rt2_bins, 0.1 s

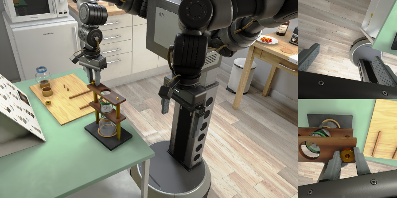R 477 -82 252, 0 0 -100, 40 -92 0, 27. L 472 431 380, 0 0 -100, 0 -100 0, 110. Base. Camera 881 794 820, -52 -64 -57, -79 61 5

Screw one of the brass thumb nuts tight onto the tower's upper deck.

0 128 128 128 128 128 127 254 128 128 128 128 128 128 0 128 128 128
